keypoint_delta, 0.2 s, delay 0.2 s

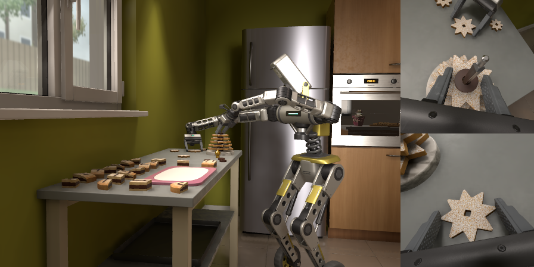R -36 237 2504, 15 64 -75, -98 0 -20, 86. L 124 115 2365, -45 74 50, 74 0 67, 46. Base. Camera 1072, 0 5 100, 100 -1 0

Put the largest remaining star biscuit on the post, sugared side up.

R504473498495499499503499501 L513491480495499497502499502 B500500500
